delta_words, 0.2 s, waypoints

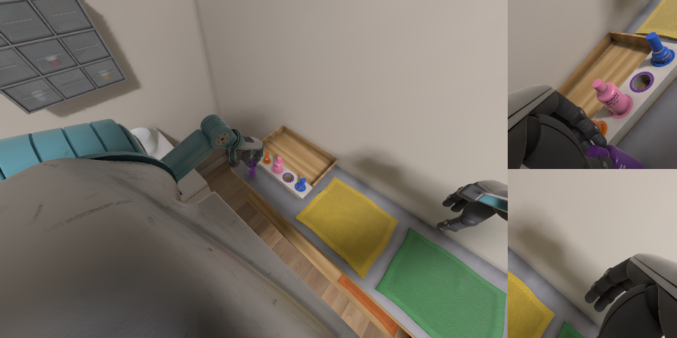R 411 346 128, 0 100 0, 72 0 70, 50, tips 15 14 124, 21 79 125, 4 79 125. L -5 505 392, 0 100 0, -82 0 -58, 11, tips 16 -32 124, 21 -58 125, 4 -58 126. Base. Camera 582, 0 82 58, 100 0 0

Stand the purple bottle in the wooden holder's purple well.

R right 0 close 1t500500500i500500500m500500500 L right 16 up 37 near 2 close 11t500493499i500503499m500504498 B500500500
